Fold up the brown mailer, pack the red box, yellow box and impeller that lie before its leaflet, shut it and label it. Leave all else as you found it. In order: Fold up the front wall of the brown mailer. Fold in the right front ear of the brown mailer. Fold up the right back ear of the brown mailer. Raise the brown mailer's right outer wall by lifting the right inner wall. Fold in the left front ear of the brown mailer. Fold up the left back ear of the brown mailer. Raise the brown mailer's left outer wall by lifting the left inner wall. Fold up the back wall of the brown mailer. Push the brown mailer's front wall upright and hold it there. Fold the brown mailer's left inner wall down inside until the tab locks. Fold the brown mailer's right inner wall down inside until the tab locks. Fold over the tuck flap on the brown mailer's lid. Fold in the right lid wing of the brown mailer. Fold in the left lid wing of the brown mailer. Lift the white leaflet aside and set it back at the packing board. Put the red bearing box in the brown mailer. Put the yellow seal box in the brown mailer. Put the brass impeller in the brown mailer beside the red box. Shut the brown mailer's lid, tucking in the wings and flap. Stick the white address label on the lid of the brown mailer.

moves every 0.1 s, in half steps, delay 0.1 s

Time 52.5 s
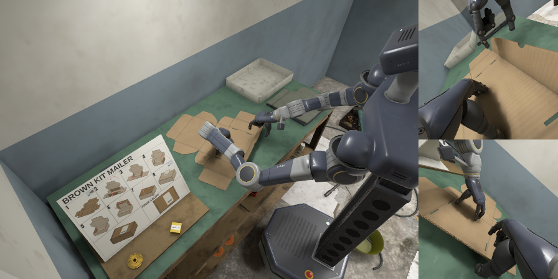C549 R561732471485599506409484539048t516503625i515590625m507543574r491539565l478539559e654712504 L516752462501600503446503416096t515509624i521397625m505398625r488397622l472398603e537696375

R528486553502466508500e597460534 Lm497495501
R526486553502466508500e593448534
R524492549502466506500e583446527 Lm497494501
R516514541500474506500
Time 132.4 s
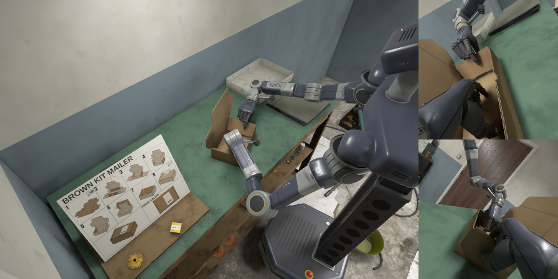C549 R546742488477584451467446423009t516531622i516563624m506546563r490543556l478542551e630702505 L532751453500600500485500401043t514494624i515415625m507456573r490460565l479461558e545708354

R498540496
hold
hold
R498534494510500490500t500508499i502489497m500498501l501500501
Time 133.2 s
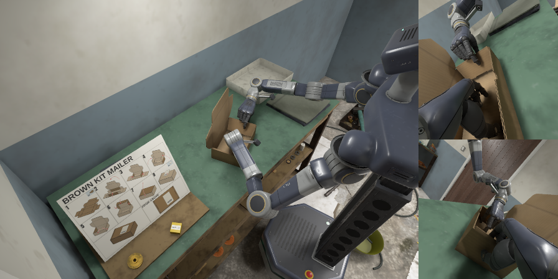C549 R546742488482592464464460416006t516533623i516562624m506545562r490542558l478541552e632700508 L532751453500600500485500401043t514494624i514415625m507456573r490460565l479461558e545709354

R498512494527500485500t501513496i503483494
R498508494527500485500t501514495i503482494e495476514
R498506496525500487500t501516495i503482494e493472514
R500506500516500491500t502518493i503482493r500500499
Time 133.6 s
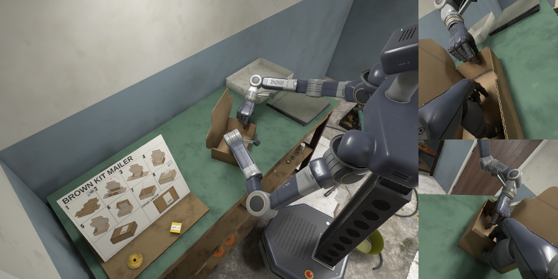C549 R546742487491598482461480410003t516534623i516559624m506544564r490542559l479541553e632695511 L532751453500600501485501401043t514494624i515415625m507456573r490460565l479461558e545709354

Rt502519493i503482493m500501501
R502506502t502520492i503481492
Rt502521492i503480492
R502506502502500498500t502521491i504479491r500501499l500500499
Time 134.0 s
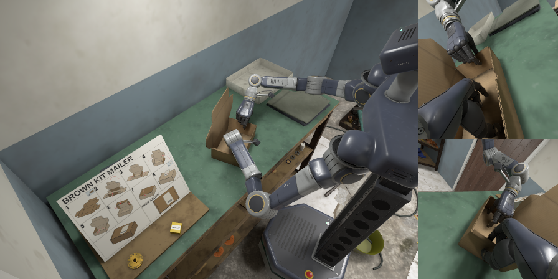C549 R546742487494599487460485410002t516534623i516559624m506544565r490542559l479541553e631694511 L532751453500600500485501401043t515494624i515415625m507456573r490460565l479461558e545708354

R502512502506500496500m500500499r500501498l500501499
R500518502510500494500t502518493i503482493l500501498
R500524502512500494500t501515495i502485495m500500499
R502528502512500494500t501513496i502487496r500501499
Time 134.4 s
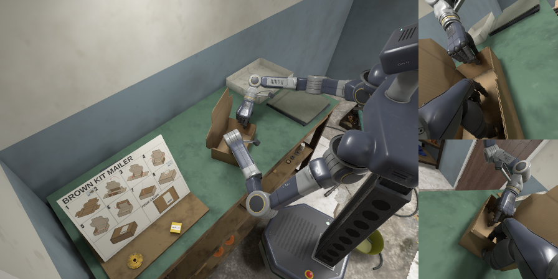C549 R546743488495600491460490409002t516535623i516558624m506545563r490542557l478542552e631693511 L532751453500600500485500401043t514494624i515415625m507456573r490460565l479461558e545708354

R502534502512500492500t501511496i502488496
R502538502512500492500t501510497i502489496
R502536504
R504534506t500510497i501492497m500500503
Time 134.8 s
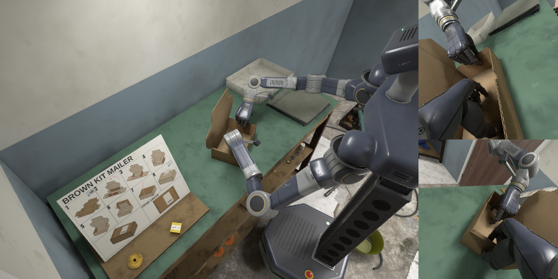C549 R546744487498600500459499409002t516534623i516556623m506545560r490543556l478542551e629692511 L532751453500600500485500401043t514493624i514414625m507456573r490460565l479461558e545708354

R504532506500500496500m500500503
Rt500510497i501493498
Rt501513496i502490497m500499504
R506524508494500498500t502524491i504480491
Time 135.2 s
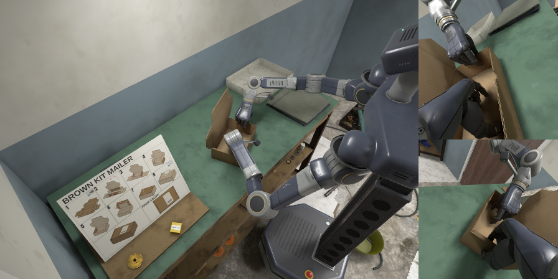C549 R546744487498600500460500409003t516533623i516555623m507546559r490543556l478542551e629692511 L532751453500600500485500401043t514493624i514414625m507456573r490460565l479461558e545708354

R506518508490500500500t503529487i505476487
R504512508488500502500t503530487i505474487
R504506508486500503500t503531486m500499503
R504498506486502503500
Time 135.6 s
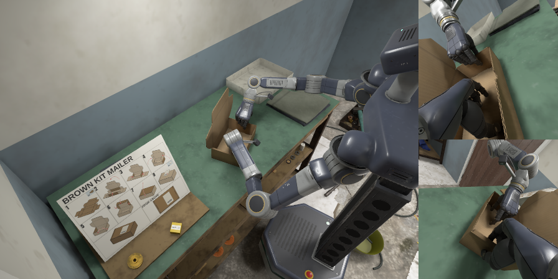C549 R546744487497600494460494408002t516534623i517554623m507546561r490543556l478542551e630693511 L532751453500600500485500401043t514493624i515414625m507456573r490460565l479461558e545708354

R504494506488502504500i505474486
R504494506490500504500
R502494504494500502500
hold
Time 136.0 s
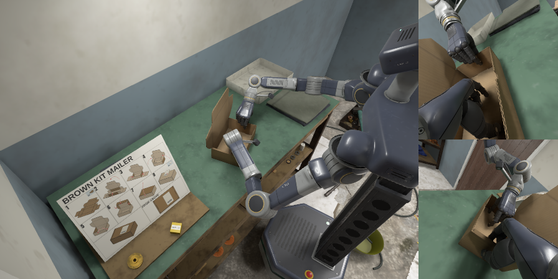C549 R546743487494599488460487409002t516534623i517554624m506546562r490543556l478542551e631695510 L532751453501600501485501401043t515494624i515415625m507456573r490460565l479461558e545709354

hold
R502502504502500498500t503525489i504478488m500499500
R502510502508500496500t502521492i503482491
R502516502510502494500t502518493i503485492
R502522504510502494500t502516494i502487494
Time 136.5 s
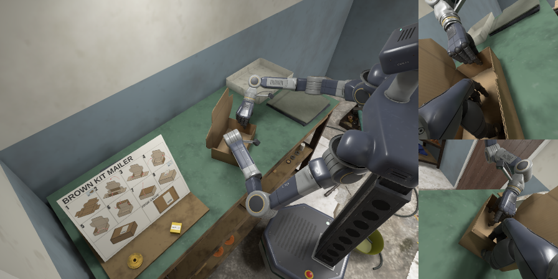C549 R546743487495600493460491409002t516534623i518554624m507547561r490543556l478542551e631694511 L532751453500600500485501401043t515494624i515415625m507456573r490460565l479461558e545708354

R504528504510500492500t501515495i500488494
R504534504508500492500t500514496i499490496
R504534504506500494500t500513496
Ri501492497
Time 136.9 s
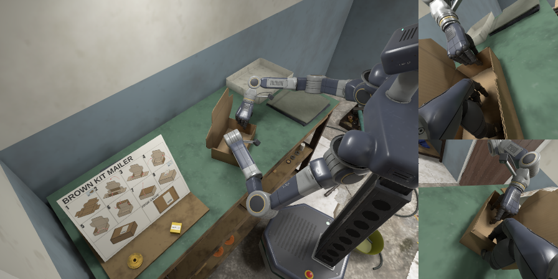C549 R546744487498600500459499409001t516534623i517554623m507546559r490543556l478542551e629692511 L532751453500600500485500401043t514493624i514414625m507456573r490460565l479461558e545708354

Rt500512496
R504532506498500496500
Ri501493498
hold
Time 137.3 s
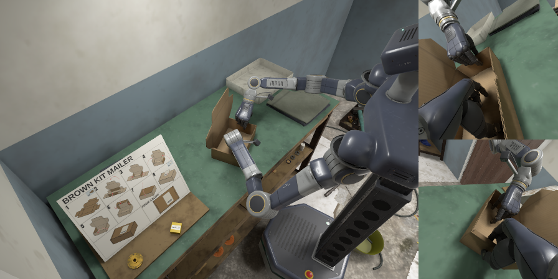C549 R546744487498600501460500409001t516533623i517553623m507546559r490543556l478542551e629692511 L532751453500600500485500401043t514493624i514414625m507456573r490460565l479461558e545708354

Rt501510497i501495498
R504534506t500509498i500496499
R504536506500500496500t500507498i500497499
R504538506t500507498i500498499e500504498
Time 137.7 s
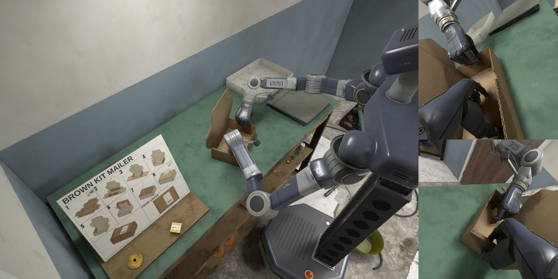C549 R545744487498600501460500408002t516533624i517553623m507545558r490543556l478542551e629692511 L532751453500600500485500401043t514493624i514414625m507456573r490460565l479461558e545708354

R506540506500500496500t500507498i500499499
R506538508t500507499
Ri500501500m500500505
Rt500507498
R506536508498502496500
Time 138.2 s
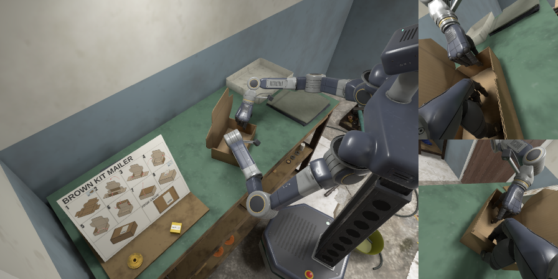C549 R545745487499600502460502408003t515531624i517554623m507545558r490543556l478542551e629691511 L532751453500600500485500401043t514493624i514414625m507456573r490460565l479461558e545708354

Rt500506498m500500506
Rr500499500
R506534508496500498500m500500504l500500501
R506522508484500501500t500504499i499503501m500499509r500499502
R508506510470500507500t500499500i499509502m500499513r500499504l501498505
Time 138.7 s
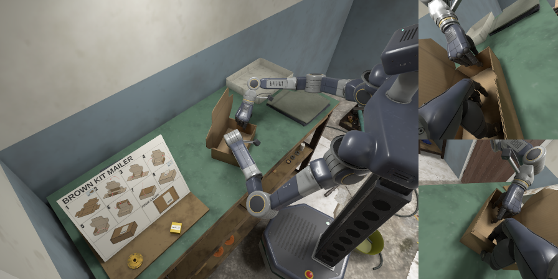C549 R545745487498600501460500408004t515531624i517554623m507545558r490542557l478542551e629692511 L532751453500600500485500401043t514493624i514414625m507456573r490460565l479461558e545708354

R506494510463500513500t500497500i499512502r500498508l501498507
R504488508463500515500t500500501i500500501m499499513r500498508l501498507
R502492502467500513500i500498501
R500500500472500511500t500503499i500498499m500500505r500500502
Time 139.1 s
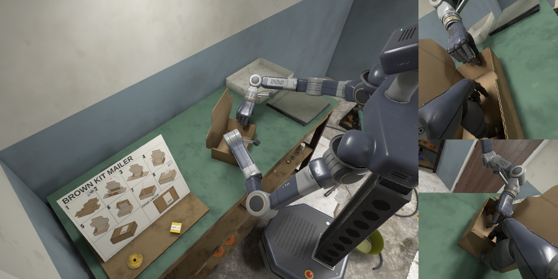C549 R546742488489597477461474411010t515529624i516564626m506543571r490540565l479539559e633698509 L532751454500600501485501401044t515494624i515415625m507456573r490460565l479461558e545709354

R500506500474500509500t500508498i500495498m500500499r500501498l500500498
R500506500476500509500m500500497r500500497
R500508500476500511500t501510498i501494499
R498508498476500511500m500500497r500500497l501500497 L500528494
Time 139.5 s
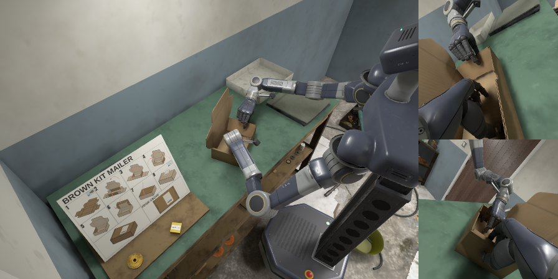C549 R546742487482590460464456418007t515530624i515562625m506543571r490540564l479539558e632702506 L532751454500600501485501401044t515495624i515415625m507456573r490460565l479461558e545709354

R498514496484500505500m500500497r500500497
R498520494m500500497
R496526492498498500500t501505499m500500497r500500497l500500498
R496528492498498500500m500500497
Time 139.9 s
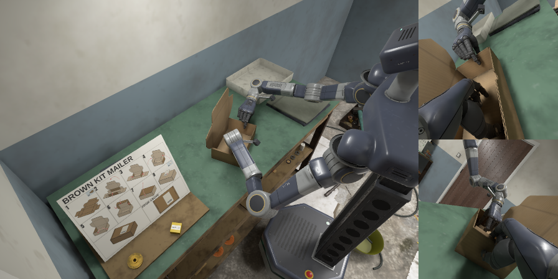C549 R546743488478585452465447423004t515533623i516560625m506544568r491540561l479539555e631702505 L532751454500600501485501401044t514495624i515416625m507456573r490460565l479461558e545709354

R498536490498500500500m500500497l500501498
R498540490r499501499
R498540492t500505499i500497499
Rm500499499r499501499l500501499
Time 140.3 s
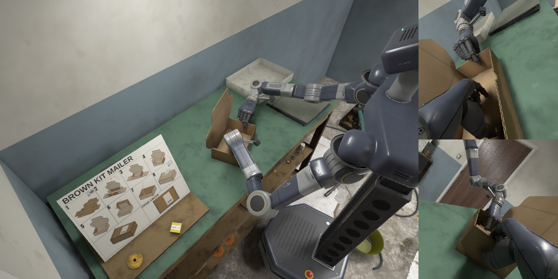C549 R546744488476583451467445423005t516533623i516560625m506546566r490541558l479540553e630703504 L532751453500600500485500401043t514494624i514415625m507456573r490460565l479461558e545708354

hold
hold
R496532488510500490500t500505499i500496498m500497500r500501501l500500501e502498504
R496524488521500485500t500506499i500494498m500497502r500500502l501499502
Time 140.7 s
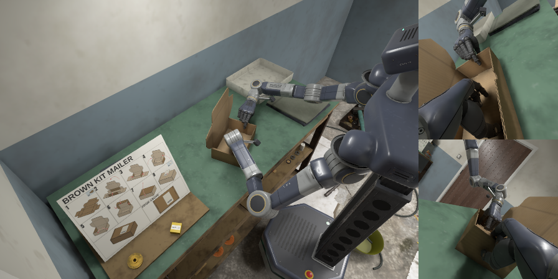C549 R546744488477585453466448422005t516533623i516560625m506547565r490541558l478541552e631702505 L532751453500600500485500401043t514494624i514415625m507456573r490460565l479461558e545708354

R496520488527498483500t500508498i501494498m500497503
R496516488529498483500t500509498i501493498r500500502l501499502
R496510488529500483500t500510497i501491497
R496506488527500483500t501510497i502490497
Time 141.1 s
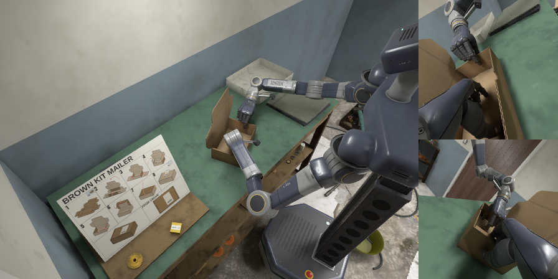C549 R546743488485594471462467414001t515536623i516559624m506544564r490541560l479540555e633699509 L532751453500600501485501401044t514494624i515415625m507456573r490460565l479461558e545709354

R496502490527498485500t501512496i502489496
R498498492527498487500t502513496i502488496
R500498494516500491500t502515495i502488496r500500499l500500499
R500498496506500496500t502516495i502488496m500500502
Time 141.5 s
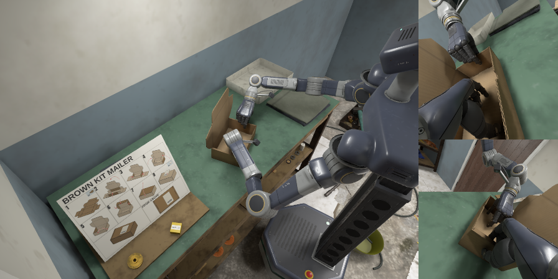C549 R546743488494599487460485410000t515537623i516556624m506544566r490541561l479540555e632695510 L532751453501600501485501401044t515494624i515415625m507456573r490460565l479461558e545708354

Rt502517494i502487495m500500501
Rt502518493i502486494l500501499
Rt502519492i502484493r500501499
Rt503520492i503483493m500501500
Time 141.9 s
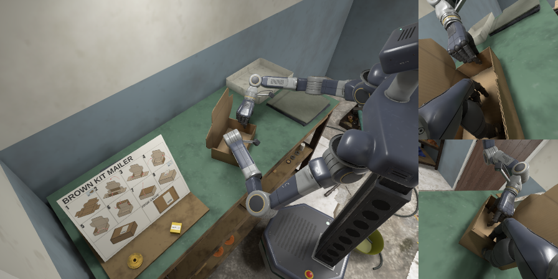C549 R546743488494599488460486410000t515537623i516556624m506544566r490541560l478541554e632695511 L532751453500600501485501401044t515494624i515415625m507456573r490460565l479461558e545708354

Rt503522491
Rt503523490i503482492r500500499
Rt504524489i504480491m500500499l501500499
R498504496502500498500i504479491r500500499
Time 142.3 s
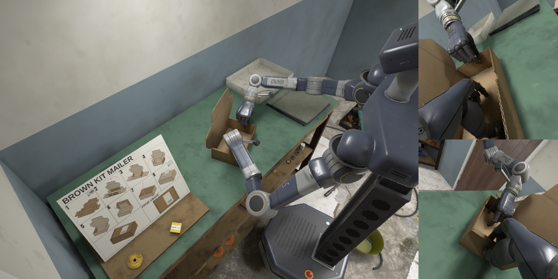C549 R546743488494599488460486410000t515538623i516556624m506544566r490542559l478541553e632695511 L532751453500600501485501401044t515494624i515415625m507456573r490460565l479461558e545708354

R498510496506500496500t503523491i503481492m500500498r500501498l500501498
R500516496508500496500t503520492i503484493
R500524496510498494500t502518493i500486494e492492502
R502528496512498492500t502517494i494487494m500500499r500501499
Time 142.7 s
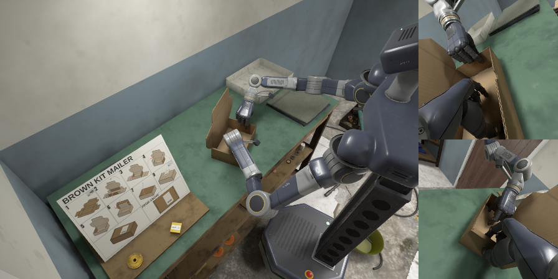C549 R546743488496600493459492409000t516538623i520556624m506545562r490543557l478542552e631693511 L532751453500600500485501401043t514494624i515415625m507456573r490460565l479461558e545708354

R500534498512500492500t501515495i499487495
R500538498508500494500t502514495i500488495
Rt501514495
R502532502502498496500i500490496l500500499
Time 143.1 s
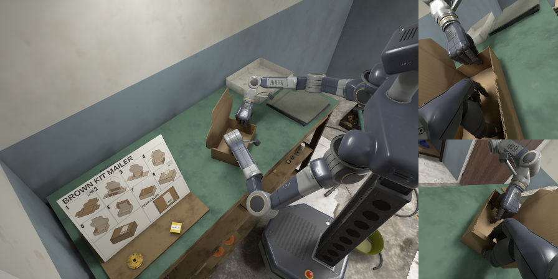C549 R546744488498600500459499409000t515536624i518555624m506545559r490543556l478542551e629692511 L532751453500600500485500401043t514493624i515414625m507456573r490460565l479461558e545708354

hold
Rt502514495
R502528502t501508498i501495498m500500502
R502522502502500496500t500501500i501499500m500500501l500500501
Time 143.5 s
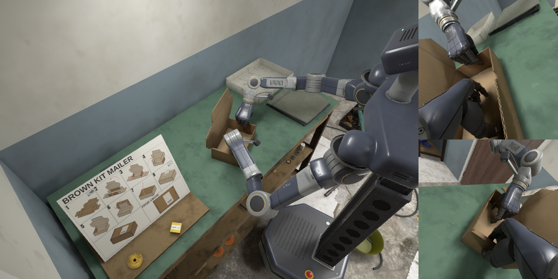C549 R546744488499600500460500408000t515535624i516554624m507545559r490543556l478542551e629691511 L532751453500600500485500401043t514493624i515414625m507456573r490460565l479461558e545708354

R502516502504500496500t500499500i501501500
R502510502504500496500t500498500i500503500
R504498504t500500499i500501500
R504484504496500500500t500499500i500501500
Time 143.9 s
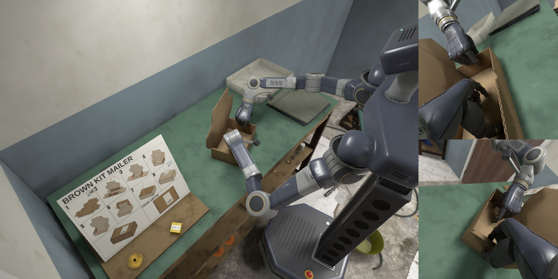C549 R546744488501600503460503408004t515533624i517558624m506545559r490543556l478542551e629691512 L532751453500600500485501401043t515494624i515415625m507456573r490460565l479461558e545709354

R502462502494502502500t500490500i499511501m500499504r500500503l500500501
R500434502496504502500t500482500i498524500m500498509r500498506l501498505
R502428502496508502500t500493500i498512500m500499507r500498504l501499503e511474516
R502446502494516508500t500498500i499503500m500500506r500497504l501498505e527484519
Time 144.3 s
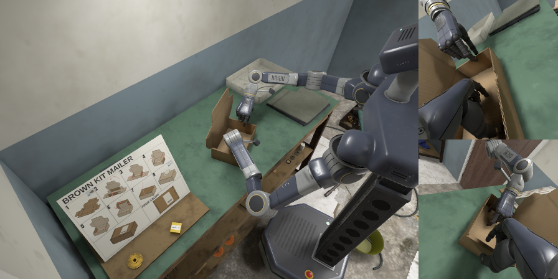C549 R547732488499600500457499410024t515520624i515576625m506543567r490542561l478540555e631687514 L532751453500600501485501401043t515494624i515415625m507456573r490460565l479461558e545709354

R506466504492522512500i500494500m500500506r500498503l501499504e544508514
R508482506489526514500m500500506r500498503e554526508
R508490508489528518500r500500502l500500502
R508492508489528518500m500500502r500500502l500500501
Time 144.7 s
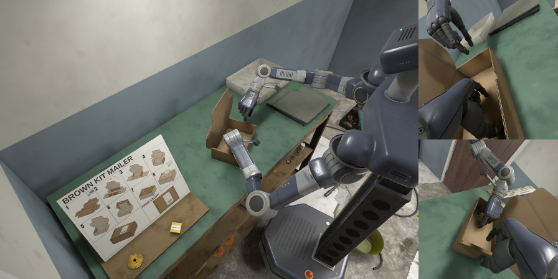C549 R548727489488599494441488420019t515523624i515570625m507544573r490539564l479539559e642691516 L532751453500600501485501401043t515494624i515415625m507456573r490460565l479461558e545709354

R508490506487530518500
R510490506487530518500
R510492506489528518500
R508492506489528518500
